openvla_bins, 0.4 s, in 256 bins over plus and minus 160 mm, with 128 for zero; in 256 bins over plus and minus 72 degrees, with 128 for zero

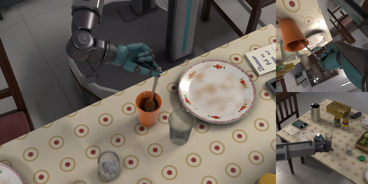R 52 -54 1316, 85 47 -24, 41 -29 87, 0, tips 15 42 122, 23 55 121, 7 52 123, -8 29 64, -17 31 57. Camera 1243, 0 -56 -83

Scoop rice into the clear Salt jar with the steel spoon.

126 145 148 120 124 130 0 128 128 128 128 128 128 128 128 128 128 128 128 128 128 128
